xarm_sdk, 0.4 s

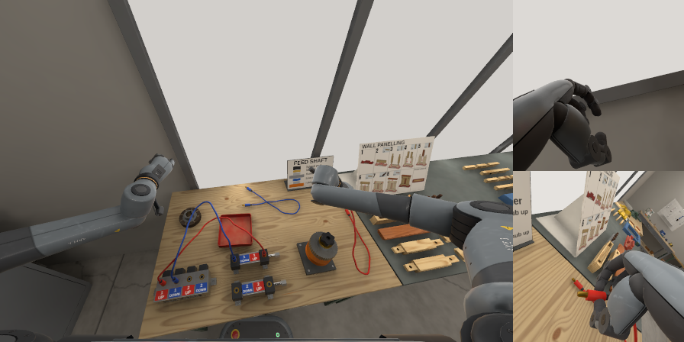R 564 -357 147, -7 -11 -99, 27 -96 9, 1, tips 16 33 107, 25 56 108, 6 45 63, -14 43 56. L 598 380 320, 62 69 -39, -78 59 -19, 14, tips 18 -25 108, 26 -68 109, 6 -44 75, -13 -40 67. Base. Camera 131 0 771, 70 0 -71, 0 -100 0
right.set_servo_cartesian([564.1, -356.9, 146.9, 174.7, 5.6, 15.0])
right.set_gripper_position(13)
right.move_thumb(15.9, 32.5, 106.6)
right.move_index(24.7, 55.8, 108.2)
right.move_middle(5.6, 45.2, 63.4)
right.move_ring(-13.6, 42.7, 56.1)
left.set_servo_cartesian([597.7, 379.8, 320.0, -154.1, 64.6, -103.6])
left.set_gripper_position(125)
left.move_thumb(17.7, -25.2, 108.0)
left.move_index(25.9, -67.7, 108.9)
left.move_middle(5.6, -43.9, 75.0)
left.move_ring(-13.1, -40.4, 67.0)
base.move(0.0, 0.0, 0.0)

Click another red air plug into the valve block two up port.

right.set_servo_cartesian([553.5, -324.4, 190.6, 171.7, 17.6, 37.4])
right.set_gripper_position(4)
right.move_thumb(18.9, 38.5, 104.6)
right.move_index(23.7, 49.8, 105.3)
right.move_middle(5.6, 45.2, 62.4)
right.move_ring(-13.4, 42.4, 56.1)
left.set_servo_cartesian([597.4, 379.8, 320.1, -154.1, 64.6, -103.6])
left.set_gripper_position(126)
left.move_thumb(17.7, -25.3, 108.1)
left.move_index(25.9, -67.6, 108.9)
left.move_middle(5.6, -44.2, 74.8)
left.move_ring(-13.3, -40.9, 66.2)
